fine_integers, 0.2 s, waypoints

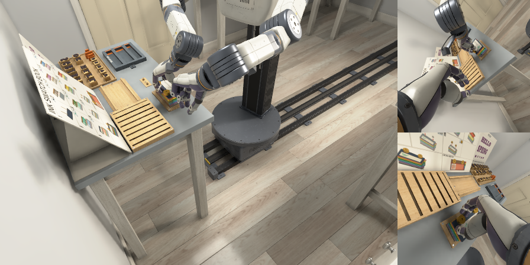R 616 54 870, 0 0 -100, 34 -94 0, 32, tips 15 24 124, 24 71 125, 6 71 126, -10 41 60, -21 39 55. L 710 276 978, 27 -17 -95, 23 97 -11, 13, tips 15 -33 125, 24 -60 125, 7 -61 126, -10 -40 66, -21 -39 60. Base. Camera 1077 716 1467, -46 -51 -72, -69 72 -6
61586,5355,86990,-30927,-5385,56,3235,1523,2362,12445,2378,7121,12516,607,7074,12570,-981,4107,5989,-2145,3924,5515,71020,27561,97752,3104,28209,-2014,1317,1475,-3267,12467,2411,-6048,12509,654,-6120,12556,-966,-3978,6618,-2119,-3867,5986,0,0,0

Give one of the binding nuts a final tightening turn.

61587,5355,87190,-30926,-5388,50,3245,1542,2282,12448,2353,7058,12566,606,7072,12564,-987,4195,6217,-2145,3924,5915,71029,27560,97747,3103,28203,-2019,1362,1472,-3250,12470,2413,-6044,12510,655,-6116,12558,-967,-3980,6631,-2099,-3868,5988,-10,1,1
